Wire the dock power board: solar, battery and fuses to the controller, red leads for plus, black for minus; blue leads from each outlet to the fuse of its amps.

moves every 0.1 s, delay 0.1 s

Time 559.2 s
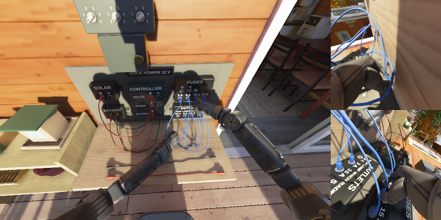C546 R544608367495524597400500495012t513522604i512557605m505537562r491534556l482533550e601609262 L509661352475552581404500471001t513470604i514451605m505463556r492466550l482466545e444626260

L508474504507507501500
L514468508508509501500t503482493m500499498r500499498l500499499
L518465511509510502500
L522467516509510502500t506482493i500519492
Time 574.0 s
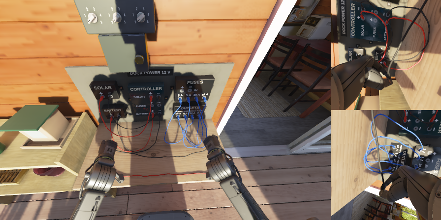C546 R562633323566562542446500584002t513528604i513548605m506538553r492536547l482535543e584625226 L436631316444575536473525407001t514469605i513449606m506462552r492464547l482465542e427626213

R492449519501481500500t502520492i503481491 L530464526513522488500
R491450522500481500500 L535472530513522488500
R490452524500481500500 L537479533513522488500
R487454525500481500500 L538487536514522488500
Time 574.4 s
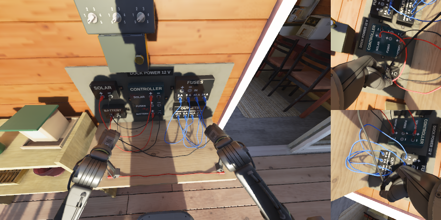C546 R558616330555562556429500570001t511529604i517548605m506538553r492536547l482535543e595620242 L446618325467573560455543422000t514469605i513449606m506462552r492464547l482465542e418625222

R485455527500481500500t505519493i500481491e522474554 L538493538514522488500
R482458529501481500500e526466555 L538499540514522488500
R479461530501481500500t508519493e527458555 L537503541513522488500
R475466532500481500500e524456553 L537507542513522488500
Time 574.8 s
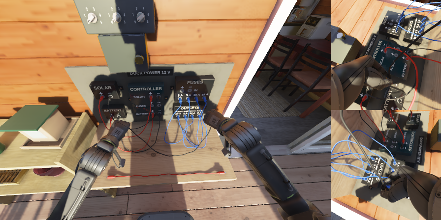C546 R554604338545561565418500557001t510529604i515548605m506538553r492536547l482535543e599614254 L457615336487567573446557438000t514469605i513449606m506462552r492464547l482465542e415624229

R473470533500481500500e513461549 L537509542513522488500
R471475534500481501500t504520492i503482492 L537510541513522488500
R470480534500481501500 L537509540514522488500
R470487534500481501500 L537508538514522488500
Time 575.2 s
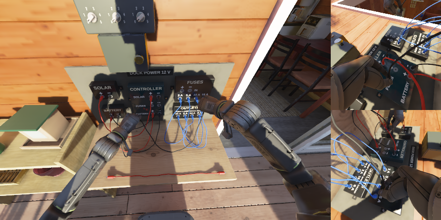C546 R546595348532561572408501540002t515528604i514548605m506538552r492536547l482535543e604602269 L470617349513557581442571459000t514469605i513449606m506462552r492464547l482465542e412622242

R472493532500481501500 L537507534513522488500
R477500529500481501500 L536505527512521489500
R482504525501481501500 L533503520511520490500
R488507521501481501500 L530501513509515493500
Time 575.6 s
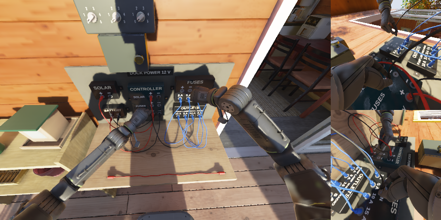C546 R537592358517562577402500521002t515529604i515548605m506538552r492536547l482535543e601599278 L482619359538542583446582483000t514469605i513449606m506462552r492464547l482465542e410615259

R493506517501482501500 L525499509506510495500
R497504513500484500500 L518499505t501484494i503517494
R499503508500487500500 L512499503t500490496i502512496
R500501504t500514495i500487495
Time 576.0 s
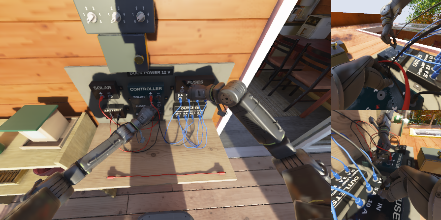C546 R534594365500562579400500500002t515529604i515548605m506538552r492536547l482535543e600596281 L491618363551532580450587497000t513469605i514449606m506462552r492464547l482465542e414612269

Rt500509497i499492497
hold
hold
hold
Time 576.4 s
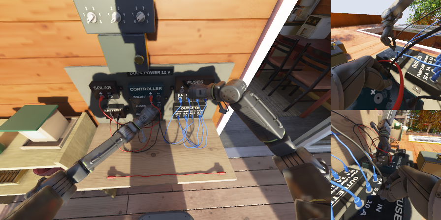C546 R534594366496562579400500495003t515528604i513549605m506538552r492536547l482535543e600595282 L493618364552532579450587497001t512470604i514449606m506462552r492464547l482465542e415612270

hold
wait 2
R499499498t499508497
hold
hold
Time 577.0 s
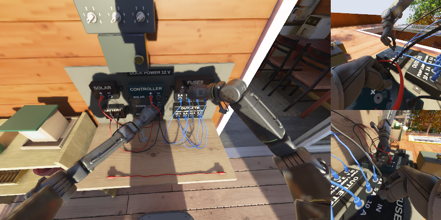C546 R533594365496562579400500495003t514528604i513549605m506538552r492536547l482535543e600596282 L493618364551532579450587497001t512470604i514449606m506462552r492464547l482465542e415612270

hold
R497499503 L501499501
R495499506 L501498502
R495499506 L501498503
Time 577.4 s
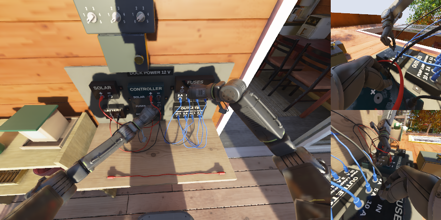C546 R533594366496562579400500495003t514528604i513549605m506538552r492536547l482535543e600596282 L493618364551532579450587497001t512470604i514449606m506462552r492464547l482465542e415612270

R497499504
R499499502 L500499502
R499499502 L500499502
R499499503 L500499503
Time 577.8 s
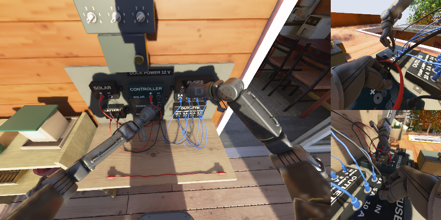C546 R532594367496562579400500495003t514528604i513549605m506538552r492536547l482535543e599595283 L493618365551532579450587497001t512470604i514449606m506462552r492464547l482465542e415612270

R499499504 L500499504
hold
R500499502
Rt500510497i502490497 Lt501486496i501514495
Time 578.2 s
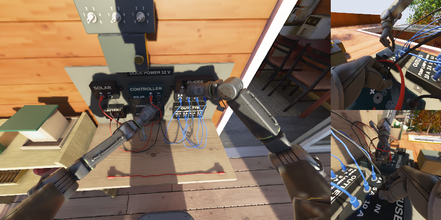C546 R532594369496562579400500495003t514528604i513549605m506538552r492536547l482535543e598595284 L493618366551532579450587497001t512470604i514449606m506462552r492464547l482465542e416612272

Rt500512496i502488496 Lt502484495i502516494
Rt500514495i503486495 Lt502482494i503518493
Rt500516495i502484494 Lt502480492i504520492
Rt501519493i503482492 Lt502478490i503523490
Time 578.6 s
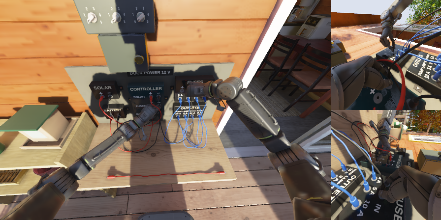C546 R532594369496562579400500495002t514528604i514548605m506538552r492536547l482535543e598595285 L493618366551532579450587497001t513469605i514450606m506462552r492464547l482465542e416611272

Rt500520492i503481491 L500499499
R500499500 L500500498i504522490
L500499496t502478491
R500499499 L500499495t502481493i501520492
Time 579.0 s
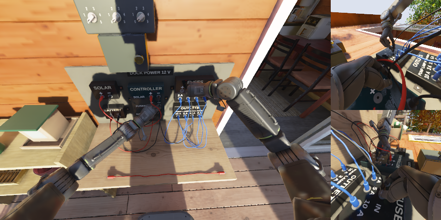C546 R532594369496562579400500495002t514529604i515548605m506538552r492536547l482535543e598595284 L493618366551532579450587497000t512469604i515450606m506462552r492464547l482465542e416612272

L500499495t502488496i501514495
Lt503490497i497511496
hold
hold
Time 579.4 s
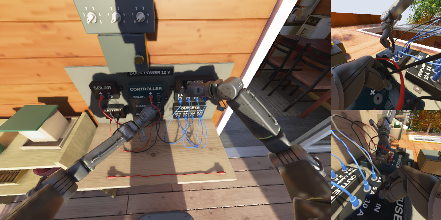C546 R532594369496562579400500495002t513529604i516548605m506538552r492536547l482535543e598595284 L493618365551532579450587497000t508469604i515450606m506462552r492464547l482465542e415612271

hold
Rt502519492
hold
hold
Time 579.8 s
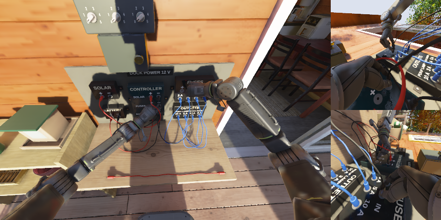C546 R532594369496562579400500495002t513529604i516548605m506538552r492536547l482535543e598595284 L493618365551532580450587497001t510470605i514450606m506462552r492464547l482465542e415612271

L500500498498497500500
L500500498496494500500
L500500497494492500500
L500501497494491500500
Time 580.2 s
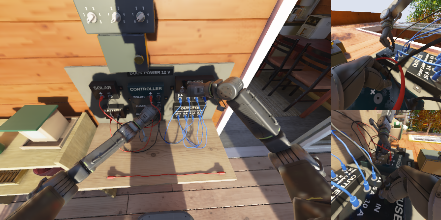C546 R532594369496562579400500495002t514529604i516548605m506538552r492536547l482535543e598595284 L493618365549534580450587493001t510470605i514450606m506462552r492464547l482465542e416613269

hold
Rt502513496i500486495
Rt501508498i499492497
hold
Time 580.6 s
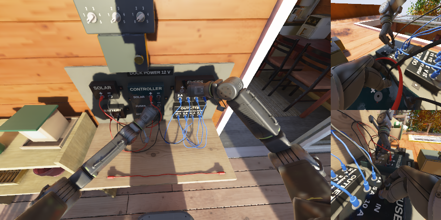C546 R532594369496562579400500495002t514529604i514549606m506538552r492536547l482535543e598595284 L493619364543538582451586486001t510470605i514450606m506462552r492464547l482465542e418617266

Rt501511497i501489496 L500499499
Rt501513495i502487495
Rt501515494i503485494
Rt501517493i503483493
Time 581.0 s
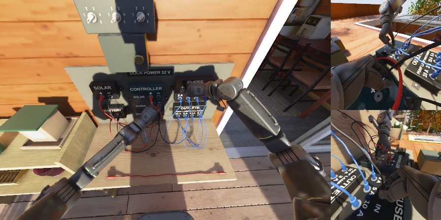C546 R532594369496562579400500495002t514529604i513549605m506538552r492536547l482535543e598595284 L493619364543538582451586486001t510470605i514450606m506462552r492464547l482465542e419617266

Rt501519492i503480491
Rt500513496i502486495 L499498501
Rt500515495i502484494
Rt500509497i500490496 L499498501
